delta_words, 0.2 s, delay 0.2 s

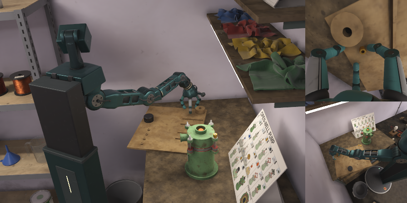R 155 1010 1754, -1 100 0, -91 0 -41, 64, tips 0 -41 152, 35 20 152, -35 20 152. Base. Camera 1041, -4 47 88, 100 8 0

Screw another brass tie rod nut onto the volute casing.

R down 5 tipaway 0 close 3t500503500i498499500m502499500
